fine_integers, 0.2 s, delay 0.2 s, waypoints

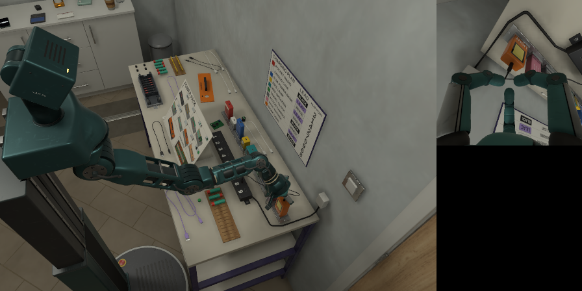R 713 -59 168, 43 6 -90, -22 97 -5, 19, tips 0 -17 136, 15 9 136, -16 9 136. Base. Camera 226 -608 1298, 22 60 -77, 95 -33 1
71315,-5897,16835,-3154,26761,68,1862,0,-1742,13639,1514,874,13596,-1553,897,13640,0,0,0

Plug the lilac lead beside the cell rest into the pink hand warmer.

69749,-6097,19955,-3162,26785,93,1847,0,-1734,13638,1503,868,13602,-1600,935,13576,25,0,5
